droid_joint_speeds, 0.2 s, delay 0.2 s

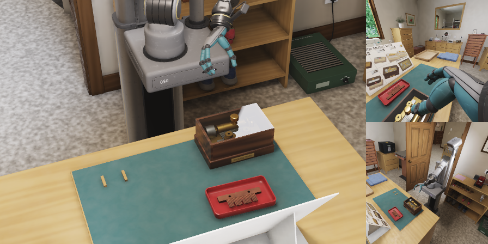R joints -147 28 -124 137 -41 39 150, 426 55 254, 69 12 -72, 17 -99 -1, 60, tips 12 3 105, 20 75 106, 5 75 105. Torso joints 557. Base. Camera 1693 -472 1221, -73 23 -65, 33 94 -3

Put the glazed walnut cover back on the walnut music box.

[0.00, 0.00, 0.00, 0.00, 0.00, 0.00, 0.00, 0.26, 0.000, 0.000, 0.000, 0.000, 0.000, 0.000, 0.000, 0.000, 0.000, 0.000, 0.000, 0.000, 0.00]
